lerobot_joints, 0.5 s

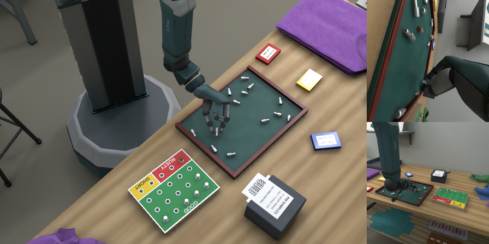R joints -22 82 102 -67 -59, 578 189 43, 72 -26 -64, 41 91 9, 1, tips 14 33 124, 16 56 126, 7 43 69. Torso joints 840. Camera 1164 -145 1133, -50 19 -84, 38 93 -1
{"j1.pos": -22.2, "j2.pos": 81.9, "j3.pos": 101.6, "j4.pos": -66.5, "j5.pos": -59.1, "grip.pos": 1, "thumb_x.pos": 14.5, "thumb_y.pos": 33.3, "thumb_z.pos": 124.3, "index_x.pos": 16.0, "index_y.pos": 55.9, "index_z.pos": 125.8, "middle_x.pos": 6.7, "middle_y.pos": 43.3, "middle_z.pos": 69.3, "t1.pos": 839.6}

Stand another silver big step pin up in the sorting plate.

{"j1.pos": -19.3, "j2.pos": 74.0, "j3.pos": 104.8, "j4.pos": -56.9, "j5.pos": -19.4, "grip.pos": 0, "thumb_x.pos": 15.4, "thumb_y.pos": 39.6, "thumb_z.pos": 123.3, "index_x.pos": 17.1, "index_y.pos": 50.3, "index_z.pos": 124.5, "middle_x.pos": 6.7, "middle_y.pos": 44.3, "middle_z.pos": 66.4, "t1.pos": 839.6}
